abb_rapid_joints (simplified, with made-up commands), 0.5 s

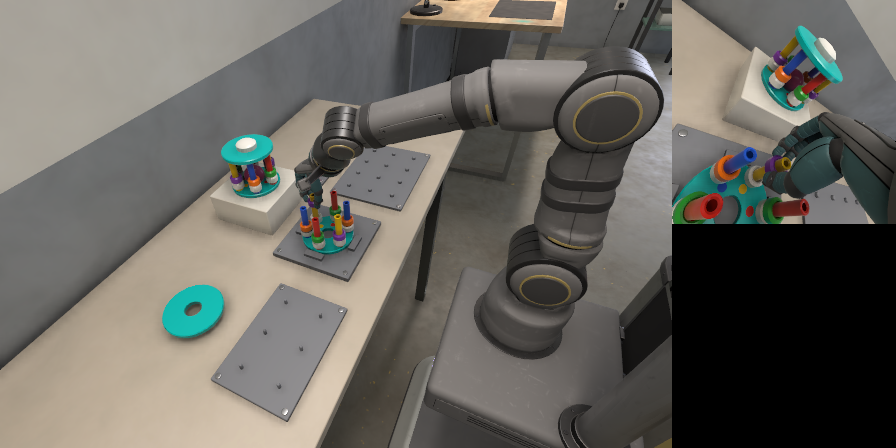R joints -3 -3 1 114 -30 39 50, 482 -17 85, 0 0 -100, 89 -46 0, 19, tips 13 24 105, 18 54 105, 4 56 105. Torso joints 434. Base. Camera 163 454 545, 36 -63 -68, -90 -44 -7
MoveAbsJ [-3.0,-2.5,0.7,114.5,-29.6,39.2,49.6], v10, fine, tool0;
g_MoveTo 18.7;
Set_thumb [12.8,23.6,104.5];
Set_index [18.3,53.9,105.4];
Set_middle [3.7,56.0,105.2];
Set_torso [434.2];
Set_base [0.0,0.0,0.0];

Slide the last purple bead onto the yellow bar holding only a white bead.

MoveAbsJ [-2.8,-0.6,0.9,117.9,-33.3,34.7,54.3], v60, fine, tool0;
g_MoveTo 3.6;
Set_thumb [13.8,30.6,102.5];
Set_index [17.2,49.9,104.4];
Set_middle [3.8,53.3,104.4];
Set_base [0.1,0.0,0.0];
